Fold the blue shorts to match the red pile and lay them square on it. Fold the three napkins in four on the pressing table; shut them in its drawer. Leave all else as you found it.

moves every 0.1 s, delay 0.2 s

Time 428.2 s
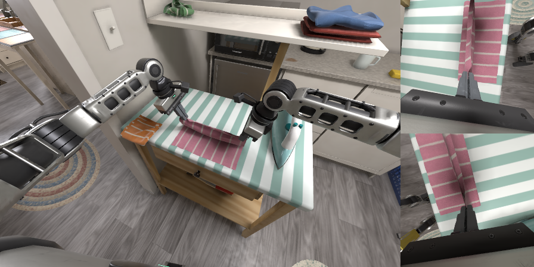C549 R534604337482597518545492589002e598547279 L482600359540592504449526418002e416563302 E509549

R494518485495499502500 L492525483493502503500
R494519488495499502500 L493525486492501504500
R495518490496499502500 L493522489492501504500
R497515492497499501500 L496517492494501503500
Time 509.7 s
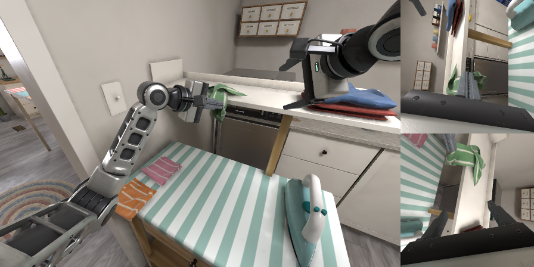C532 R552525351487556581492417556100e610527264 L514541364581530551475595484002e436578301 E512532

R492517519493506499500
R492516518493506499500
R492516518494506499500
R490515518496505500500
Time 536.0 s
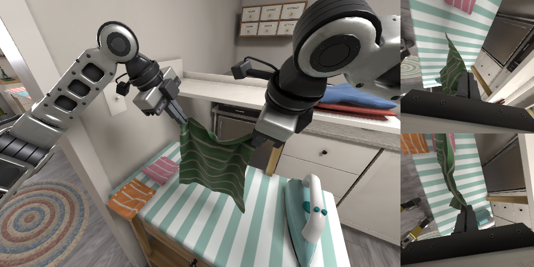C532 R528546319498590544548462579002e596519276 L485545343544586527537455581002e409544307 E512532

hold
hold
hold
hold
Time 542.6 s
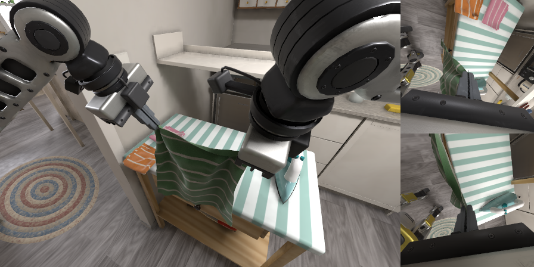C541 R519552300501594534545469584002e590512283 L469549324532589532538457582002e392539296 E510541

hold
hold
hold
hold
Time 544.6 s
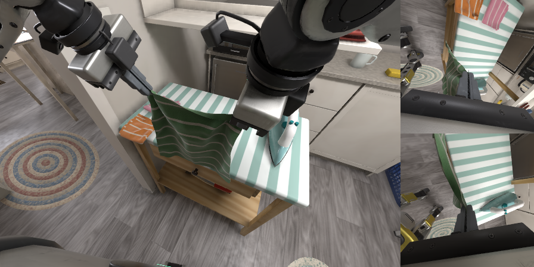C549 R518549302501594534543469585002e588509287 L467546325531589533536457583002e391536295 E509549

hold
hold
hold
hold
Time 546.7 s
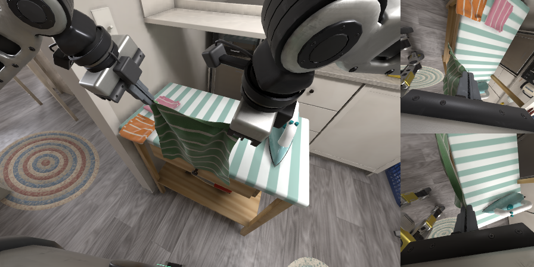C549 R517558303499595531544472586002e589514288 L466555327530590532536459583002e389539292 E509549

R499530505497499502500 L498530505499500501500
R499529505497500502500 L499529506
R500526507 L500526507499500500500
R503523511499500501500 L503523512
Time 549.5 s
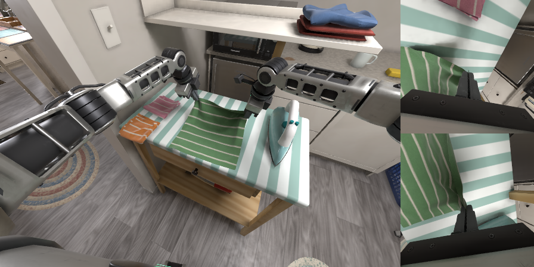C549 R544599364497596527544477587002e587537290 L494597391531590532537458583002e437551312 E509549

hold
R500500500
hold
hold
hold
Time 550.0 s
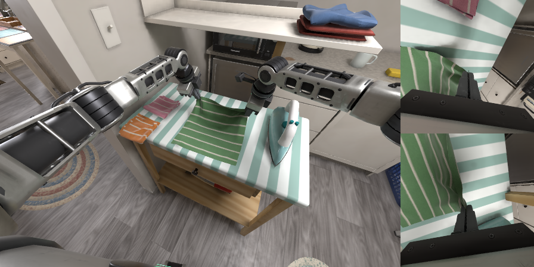C549 R545600366497596528544475587002e585538290 L495597393531589533537457582002e441550313 E509549

R499498496 L498497496
R498496492499500500500 L496495491499499500500
R497494488498500500500 L493494485498499500500
R495494484498500501500 L492493481498500500500
R493495481498500501500 L489493477497500501500e475503495
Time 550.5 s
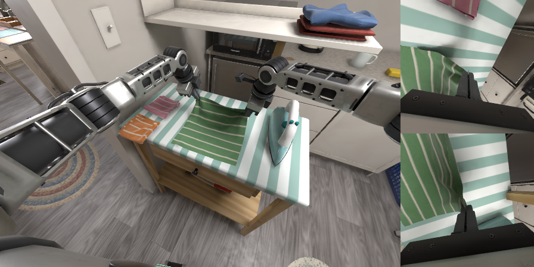C549 R545599365497596528544476587002e587537290 L494596391530589533536457583002e438550312 E509549

R492496479497500501500 L488495474496500502500e475500495
R491498479496499501500 L488497473496501502500
R490499479496499502500 L487499474496501501500
R489501479496500502500 L487500474495500501500
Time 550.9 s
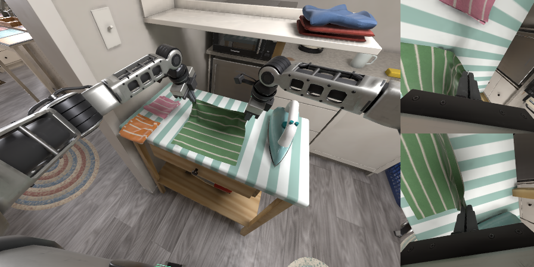C549 R542597357496597525544479587002e590536288 L489593381529591529537461585002e427552310 E509549

R490503479496500502500 L488503474494500502500
R490507479496500502500e504501497 L488508475494501503500
R490511479496500502500 L488512475494501503500
R490513480495499502500 L489515476494501502500
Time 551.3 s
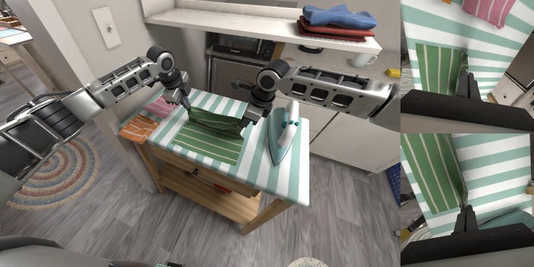C549 R538597347493598520544485589002e593537286 L484594370527593523538468587002e418554307 E509549

R491515481495499502500 L489517477494501503500
R492516483495500502500 L490519479494500503500
R493518484495500503500 L491521481493500503500
R493519485496499503500 L491523483492501503500
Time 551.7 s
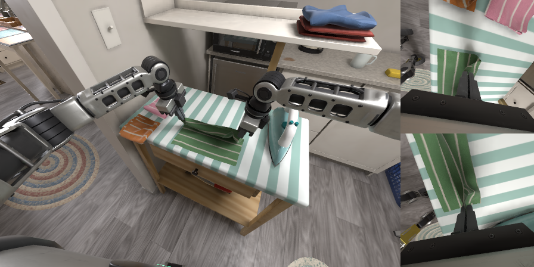C549 R533603339490599513544492590002e593539285 L479600359523596515540477589002e412557303 E509549

R493520486496499502500 L492524484493501503500
R494519488496500502500 L493522486493501503500
R495518490496500502500 L494521488494501503500
R497514493 L497517492495500503500
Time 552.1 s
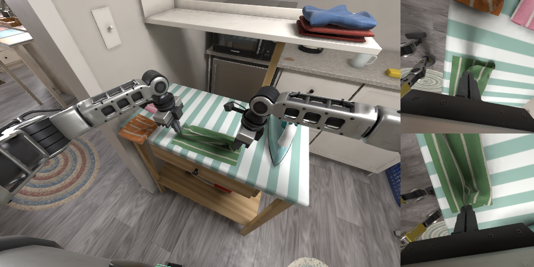C549 R530611332487599506543500590002e593544284 L475610351519598504542488590002e411560301 E509549

R498510495498500500510 L498512495497500502507
R498505495499500500509 L498506495498500501500
R497502494500500501510 L497502495499500501509
R497500494 L498500496499500500500
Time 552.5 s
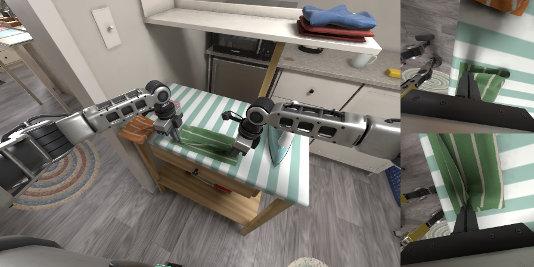C549 R528617328485599502543504590012e592548284 L473617347515599497542496590007e412562300 E509549

R497499495500500500514 L498500496499500500508
R498499495e501496501 L498500496
R498499495500500500511 L498500496499500501509
R497500494 L498499496
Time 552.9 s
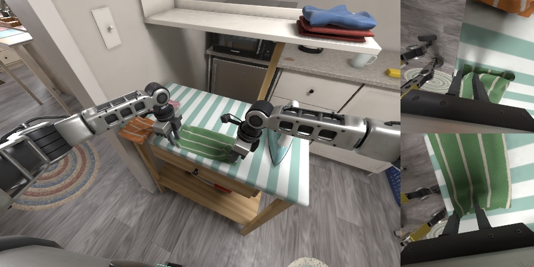C549 R527618326484599502543505590033e593549283 L472618345515599495542498591024e411563299 E509549

R497500495 L499499496499500500500
R499500497
R500500499
hold
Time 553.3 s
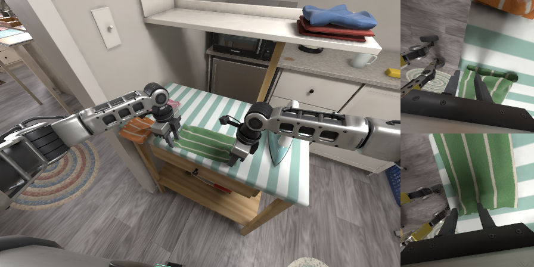C549 R526618324484599502543505590044e593548283 L471618344514599494542500591033e410562299 E509549

hold
R499493498500500500503 L499494500500501500503
R499487497500500500507 L499487499501501500507
R498486500 L498483498503500499500
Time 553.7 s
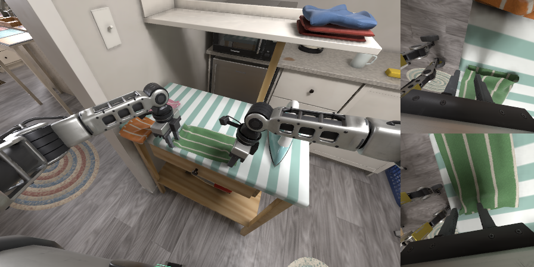C549 R526617323484599502543505590044e593548283 L471617343514599494543500591033e410563299 E509549

R495488504500499499500 L496481496506500498504
R488491514501499499500 L493482494510500495500
R482494524502500499503 L489484492513499493504
R479496530502501498500 L487486490515499493500
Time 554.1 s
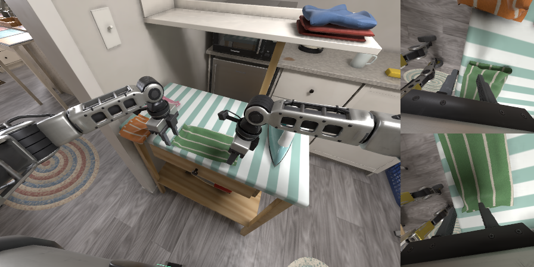C549 R524612324485599502543504590051e593545284 L470610342516599501543492590044e406560298 E509549

R478497531502500498500 L487489489516499493500
R479499526502500499500 L489494488515501494500
R480502521 L490498486515504495504
R482504519 L491499485516505496500
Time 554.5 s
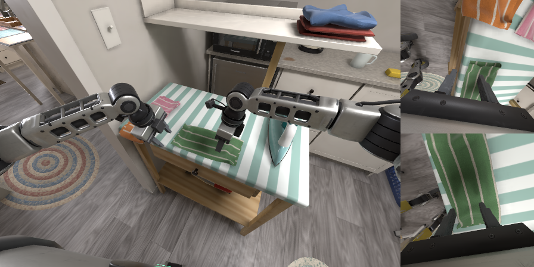C549 R515610337487599505543501590054e581545291 L464604337526594523540467586048e391558287 E509549

R482506517 L491500484516506497500
R485508514 L492500483515506497500
R488509511 L493501483515505497503
R493508507 L496502484515504495500
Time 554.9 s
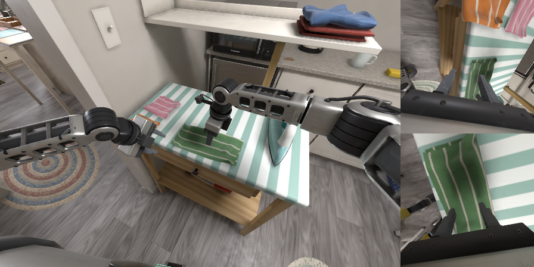C549 R507612345488599505543501590054e569546295 L460604331534584543544446572052e380553274 E509549

R497509503 L498503485515503493500
R500510501 L501505487514502492500
R500510500 L503507488512501492500
R500508500e499500500 L503507490509500493500
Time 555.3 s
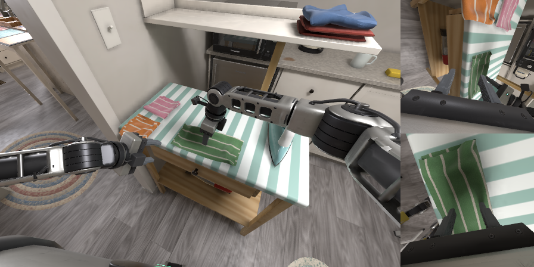C549 R504616348488599506543500590054e563548295 L459605324543569558542427555055e373546263 E509549

R500506500 L502505493507500495500
L501503497
hold
hold
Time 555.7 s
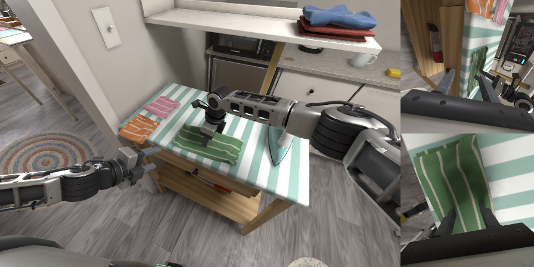C549 R504619348487599506543500590054e562549295 L460607319550557565535418545055e372547258 E509549

L500500500
hold
R500501501
R500502501
R499502500
R500502500
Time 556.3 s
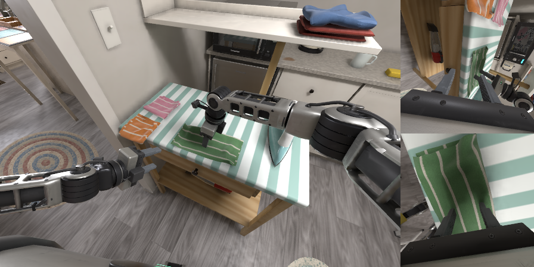C549 R504619348488599506543500590054e562549295 L460607320550557566535418545055e372547257 E509549

R500503500
hold
R500502500
R500503500500501500500
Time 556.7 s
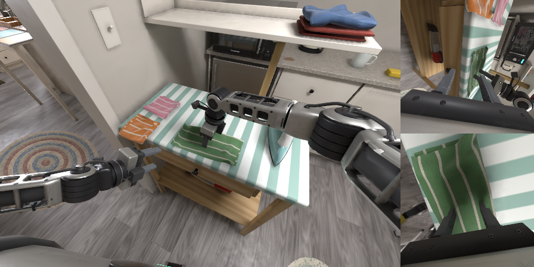C549 R504620348487599506543500590054e561549295 L460607320550557566535418545055e372547257 E509549

R500502501500503500500
R501502502500505500500
R501502504500508500500
R502502506500511500500
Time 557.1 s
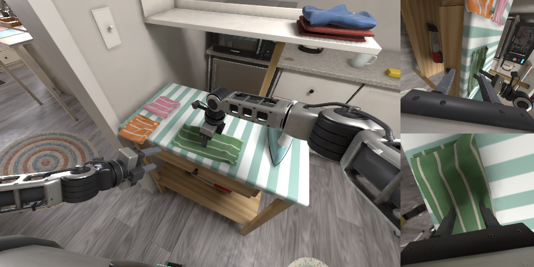C549 R504620348488599507546500589054e561550295 L460607320550557566535418545055e372547257 E509549

R502501506500513500500
R501502506500514500500
R501502506500514500500
R501502505500514500500
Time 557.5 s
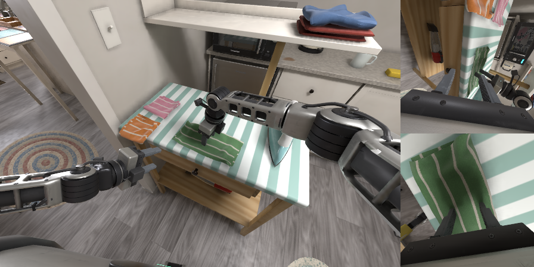C549 R505620350489599509560500580054e560550295 L460607320550557566535418545055e372547257 E509549

R501501505500514500500
R501502506500514500500
R500502506500514500500
R500502505500514500500
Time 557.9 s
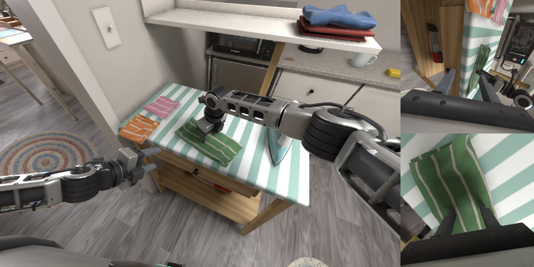C549 R505620353491599511575500566054e558550295 L460607320550557566535418545055e372547257 E509549

R499501505500514500500
R499502505500514500500
R498502504500514500500
R498501503500514500500
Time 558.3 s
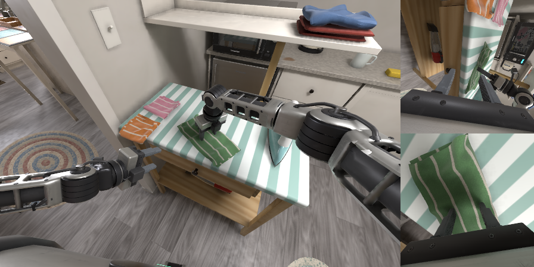C549 R505620355493599512588500548054e556550296 L460607320550557566535418545055e372547257 E509549

R497501503500515500500
R497502502500514500500
R496502501500514500500
R496502500500514500500
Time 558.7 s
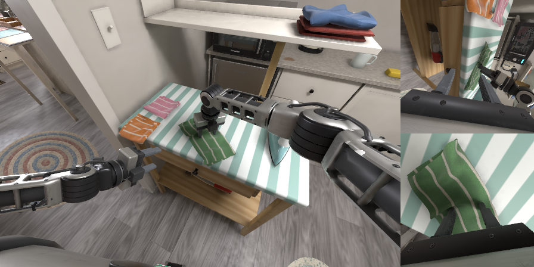C549 R504620357496599513596500528054e552550296 L460607320550557566535418545055e372547257 E509549

R495502500500514500500
R495502500500514500500
R495502500500514500500
R494502500500514500500
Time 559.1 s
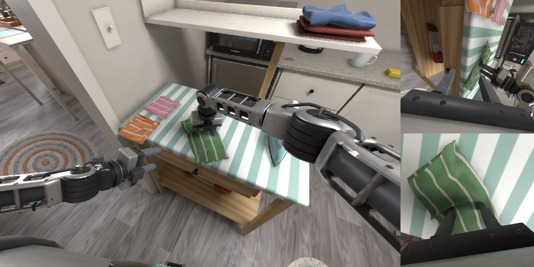C549 R502620357499599514600500507054e549550296 L460607320550557566535418545055e372547257 E509549

R494502500500514500500
R493502500500514500500
R493502499500514500500
R492502499500514500500
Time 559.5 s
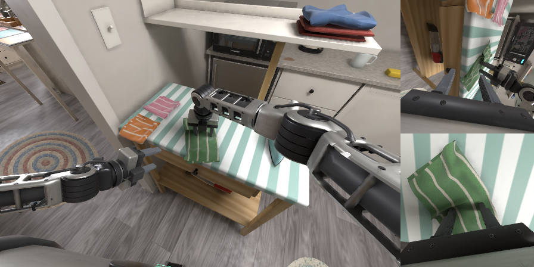C549 R500620357502599514599500486054e545550295 L460607320550557566535418545055e372547257 E509549

R492502498500514500500
R491502497500514500500
R491503496500513500500
R491503495500512500500
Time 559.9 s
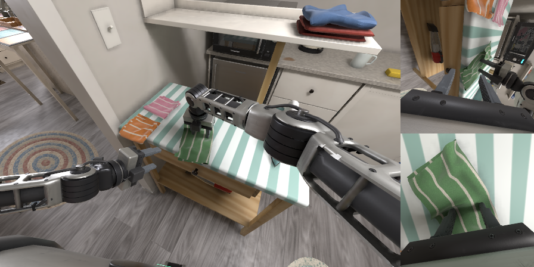C549 R497620356505599513594500465054e539550295 L460607320550557566535418545055e372547257 E509549

R492503496500509500500
R495503497499506500500
R497503498499503500500
hold
